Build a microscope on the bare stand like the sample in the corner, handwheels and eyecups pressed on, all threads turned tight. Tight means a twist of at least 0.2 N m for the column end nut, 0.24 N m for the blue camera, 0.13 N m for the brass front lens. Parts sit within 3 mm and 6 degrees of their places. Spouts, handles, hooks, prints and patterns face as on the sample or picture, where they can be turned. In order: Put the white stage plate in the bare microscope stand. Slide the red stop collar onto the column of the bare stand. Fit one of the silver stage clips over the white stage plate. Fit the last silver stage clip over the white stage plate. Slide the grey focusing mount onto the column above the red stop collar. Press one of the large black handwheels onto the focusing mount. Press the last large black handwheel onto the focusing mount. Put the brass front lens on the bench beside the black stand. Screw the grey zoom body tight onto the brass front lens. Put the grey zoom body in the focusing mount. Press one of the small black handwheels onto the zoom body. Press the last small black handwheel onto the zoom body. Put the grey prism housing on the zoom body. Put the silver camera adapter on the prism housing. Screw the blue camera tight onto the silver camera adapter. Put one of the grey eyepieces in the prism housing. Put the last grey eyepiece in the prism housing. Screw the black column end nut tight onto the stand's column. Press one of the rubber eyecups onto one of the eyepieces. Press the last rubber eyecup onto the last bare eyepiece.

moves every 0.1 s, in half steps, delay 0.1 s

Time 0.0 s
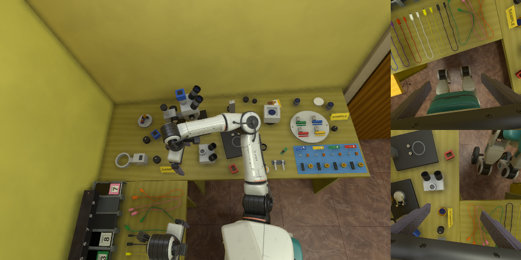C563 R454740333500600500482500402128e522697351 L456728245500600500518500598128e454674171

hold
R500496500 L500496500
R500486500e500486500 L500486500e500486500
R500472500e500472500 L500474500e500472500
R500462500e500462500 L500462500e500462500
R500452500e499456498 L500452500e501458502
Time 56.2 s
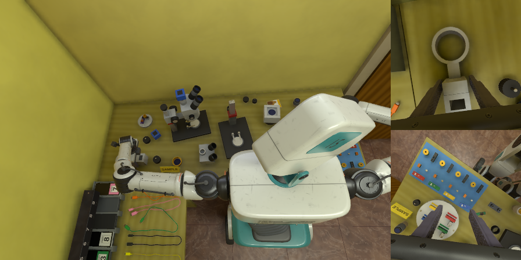C563 R615765362500600500409500459068e675687319 L367806360482598501505500600057e406699301

L501500502500500500460
L501500502500500500490
L500500500500500500490
L500500500500502500490
L500496500
L500490500
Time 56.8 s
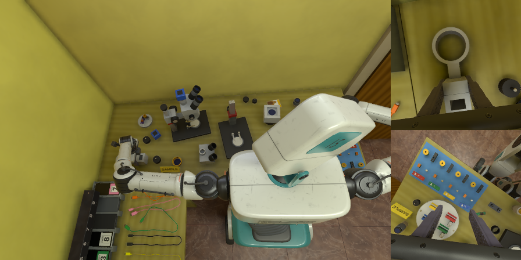C563 R615766362500600500409500459068e675687319 L367806360482598501505500600052e406699301

L501478502
L501466502
L500460500
L499462498
L500476500
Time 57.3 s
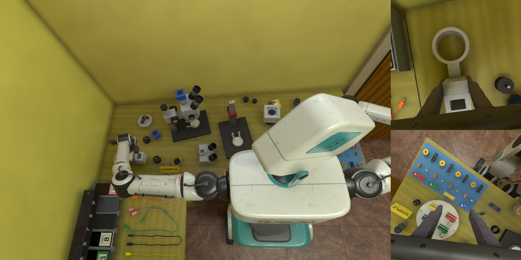C563 R615765362500600500409500459068e675687319 L367798360482598501505500600052e406699296

hold
hold
L520482507500494500500
L545462514500486500500
L568448521502480499500
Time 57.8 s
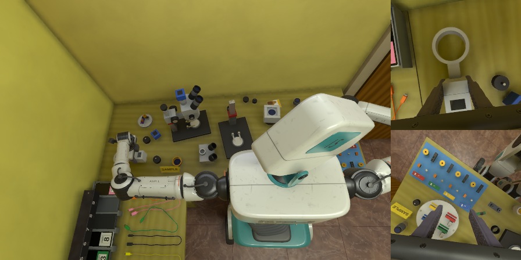C563 R615765362500600500409500459068e675687319 L372793361482598500500500600052e406699295

L584444522502474499500
L598442527502470499500
L606446528502468496500
L611454529501468494500
L616460528500466493500
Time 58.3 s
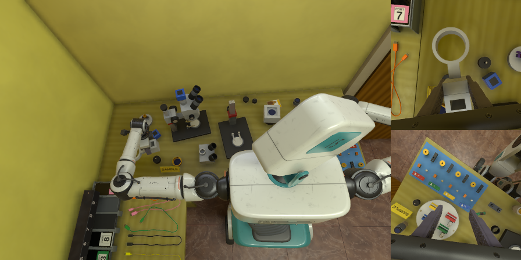C563 R615765362500600500409500459068e675687319 L399779368484599497472499596052e406698297

L619464526500466493500
L618464524501464494500
L618462522501464494500e511482552
L617460520498464494500e515474561
L616456518496464495500e517470562
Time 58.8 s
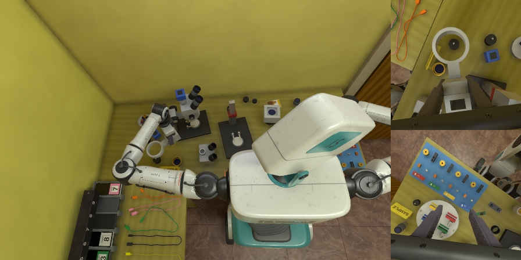C563 R615765362500600500409500459068e675687319 L431769375491599492442501581052e408693311

L615454517498464497500
L615452517498464497500
L613452518496464498500
L611450522497462500500
L610450528497460500500e551462575
